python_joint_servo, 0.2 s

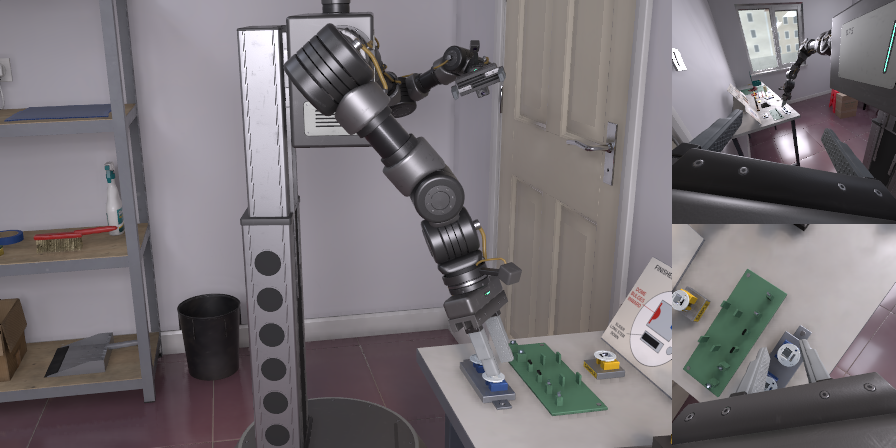R joints 26 97 -76 106 -20 -20 -55, 319 -666 56, 35 -20 -91, -53 -85 -1, 42. L joints 30 56 -13 121 -54 46 -137, 394 202 379, -13 -99 -7, -92 15 -36, 110. Torso joints 775. Base. Camera 135 -1702 588, -6 96 -29, 100 5 -3
right.servo_j([0.455, 1.690, -1.323, 1.843, -0.356, -0.342, -0.965])
right.gripper.move(0.042)
left.servo_j([0.519, 0.981, -0.230, 2.114, -0.945, 0.800, -2.387])
left.gripper.move(0.110)
torso.move(0.775)
base.move(0.000, 0.000, 0.000)

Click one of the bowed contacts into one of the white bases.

right.servo_j([0.542, 1.615, -1.184, 1.753, -0.703, -0.279, -0.711])
left.servo_j([0.521, 0.981, -0.232, 2.112, -0.946, 0.800, -2.388])
